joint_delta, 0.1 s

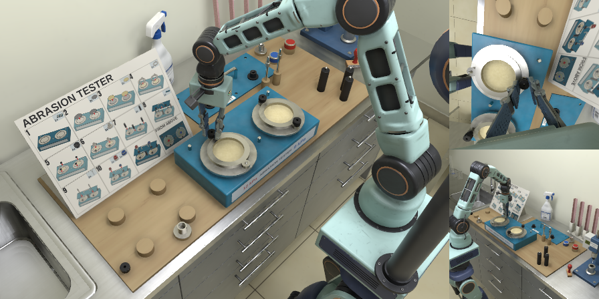R joints 2 27 23 101 -12 55 -92, 499 132 140, 0 0 -100, 89 45 0, 23. Torso joints 426. Base. Camera -91 670 1002, 46 -46 -76, -70 -72 1

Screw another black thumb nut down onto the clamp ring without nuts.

R451494435497535500765494 B500500500
